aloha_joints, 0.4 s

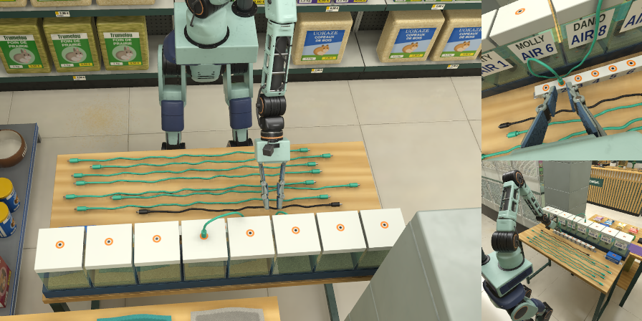R joints -41 43 -23 118 15 -18 15, 617 160 890, 70 1 -72, -1 -100 -2, 24. Torso joints 374. Camera 1407 -89 2280, -56 10 -82, 9 99 6
[-0.717, 0.742, -0.395, 2.055, 0.260, -0.321, 0.261, 0.18, 0.374]

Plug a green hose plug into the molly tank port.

[-0.895, 0.512, -0.501, 2.257, 0.392, -0.208, 0.236, 0.18, 0.374]
